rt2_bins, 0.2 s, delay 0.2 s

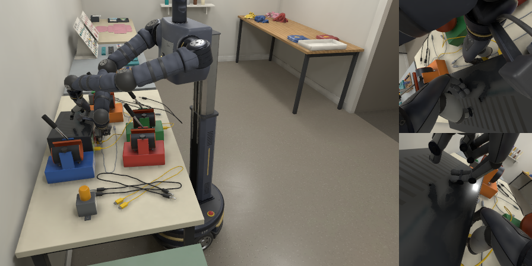R 484 -64 845, 17 -3 -98, -39 -92 -4, 10, tips 8 37 122, 25 60 125, 10 64 126, -10 43 56, -22 42 51. L 562 -147 956, 50 -29 -81, 87 15 48, 29, tips 15 -25 124, 24 -70 125, 6 -68 125, -10 -40 66, -22 -39 60. Base. Camera 737 1316 1711, -45 -72 -52, -86 51 4

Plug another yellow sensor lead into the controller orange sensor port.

0 121 132 128 129 128 127 254 128 128 129 128 128 128 128 129 129 128 128 128 128 128 128 128 128 133 128 128 128 142 128 128 128 128 130 129 128 128 128 128 128 128 128 128 128 128 128 128
